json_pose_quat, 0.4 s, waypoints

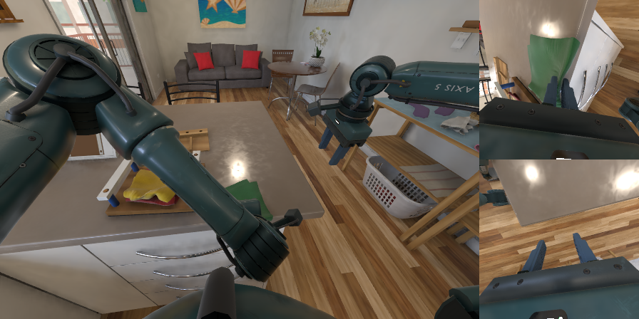R 478 -291 1031, 14 1 -99, 99 4 14, 54. L 360 -42 926, 68 2 -74, -73 -2 -68, 10. Base. Head -5 40. Camera 114 -8 1327, 77 -7 -64, -9 -100 0
{"right": {"position": [0.478, -0.291, 1.031], "rotation": [0.049, 0.689, 0.721, 0.053], "gripper": 0.054}, "left": {"position": [0.360, -0.042, 0.926], "rotation": [0.262, -0.668, 0.649, -0.253], "gripper": 0.010}, "base": [0.000, 0.000, 0.000], "head": [-0.091, 0.691]}

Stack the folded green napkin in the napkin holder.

{"left": {"position": [0.353, -0.042, 0.921], "gripper": 0.000}}
